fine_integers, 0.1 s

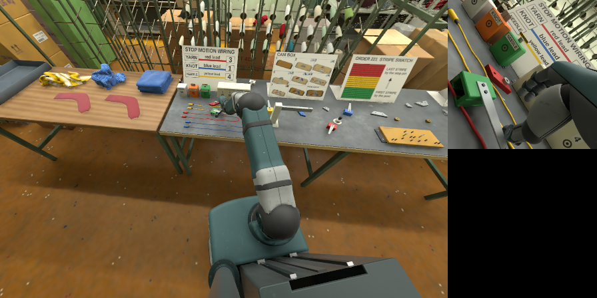R 835 36 44, 41 -9 -91, 90 17 40, 54, tips 15 12 124, 21 81 125, 4 81 125. Base. Camera 10 162 758, 55 -9 -83, -16 -99 0
83476,3629,4415,17864,20803,2908,5397,1514,1228,12418,2107,8106,12528,417,8143,12488,0,0,0

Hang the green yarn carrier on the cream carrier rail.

83165,4037,6001,17768,21086,2509,5393,1526,1216,12419,2103,8124,12529,417,8149,12483,-14,0,-4
